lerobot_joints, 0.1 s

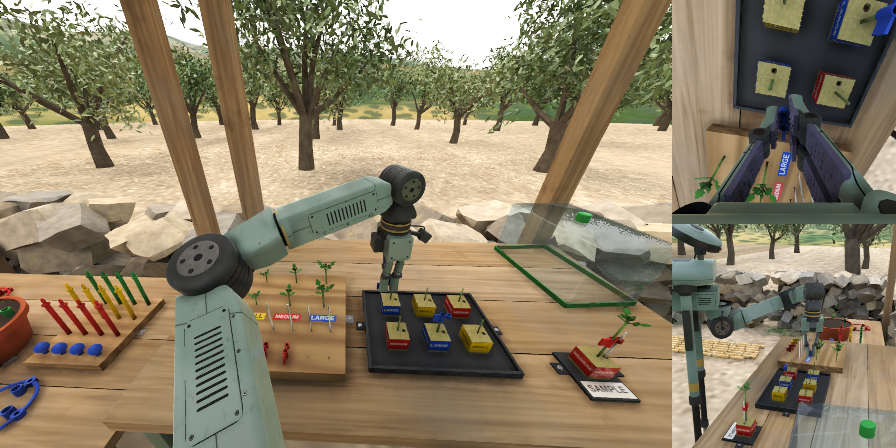R joints -13 107 73 100 70 104 12, 592 -300 98, -1 1 -100, -98 22 1, 10. Torso joints 605. Base. Camera 242 -33 476, 83 -32 -46, -35 -94 0
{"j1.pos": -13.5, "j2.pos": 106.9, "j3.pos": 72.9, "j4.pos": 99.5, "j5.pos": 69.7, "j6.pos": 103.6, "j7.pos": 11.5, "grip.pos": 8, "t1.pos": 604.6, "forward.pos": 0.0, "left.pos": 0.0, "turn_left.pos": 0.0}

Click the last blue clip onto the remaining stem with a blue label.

{"j1.pos": -9.3, "j2.pos": 106.0, "j3.pos": 74.2, "j4.pos": 96.0, "j5.pos": 72.0, "j6.pos": 103.4, "j7.pos": 20.3, "grip.pos": 0, "t1.pos": 604.7, "forward.pos": -0.1, "left.pos": 0.3, "turn_left.pos": 0.0}
